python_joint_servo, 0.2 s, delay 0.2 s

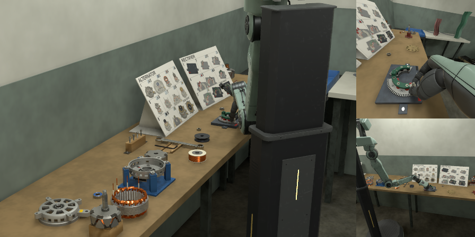R joints 19 11 91 -15 -58 60, 673 -225 42, 44 15 -89, 38 -92 3, 4, tips 21 40 149, 22 73 151, 8 53 82, -13 49 73. Torso joints 725. Base. Camera -1558 1002 884, 88 -36 -32, -38 -92 0
arm.servo_j([0.340, 0.193, 1.588, -0.263, -1.010, 1.046])
arm.gripper.move(0.004)
arm.move_thumb(0.021, 0.040, 0.149)
arm.move_index(0.022, 0.073, 0.151)
arm.move_middle(0.008, 0.053, 0.082)
arm.move_ring(-0.013, 0.049, 0.073)
torso.move(0.725)
base.move(0.000, 0.000, 0.000)

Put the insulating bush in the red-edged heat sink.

arm.servo_j([0.340, 0.193, 1.586, -0.264, -1.008, 1.047])
arm.gripper.move(0.014)
arm.move_thumb(0.019, 0.032, 0.149)
arm.move_index(0.021, 0.078, 0.151)
arm.move_middle(0.008, 0.052, 0.085)
arm.move_ring(-0.013, 0.048, 0.077)
